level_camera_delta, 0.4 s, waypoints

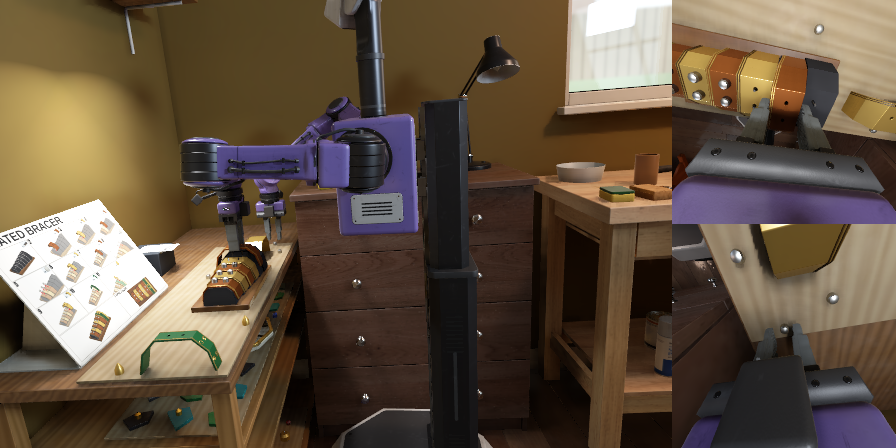R -248 403 1552, 0 100 0, -100 0 5, 26. L -299 328 1212, 0 100 0, 4 0 100, 41. Base. Camera 444, -2 24 97, 100 8 0

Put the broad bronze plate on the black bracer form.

R500506499500500500500 L499511497500500500499 B500500500
